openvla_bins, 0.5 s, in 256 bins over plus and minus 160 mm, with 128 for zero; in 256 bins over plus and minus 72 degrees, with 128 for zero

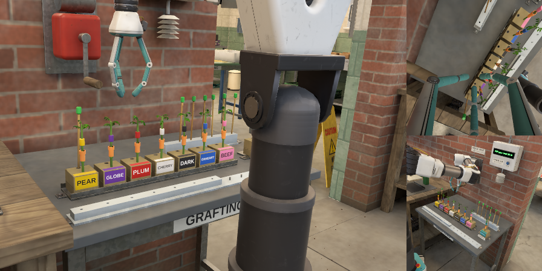R -204 -116 1035, -6 96 26, 60 24 -76, 30, tips 0 -21 199, 19 11 200, -18 10 200. Camera 401, 5 -96 -27

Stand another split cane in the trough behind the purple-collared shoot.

181 115 204 128 128 128 43 128 128 128 128 128 128 128 128 128
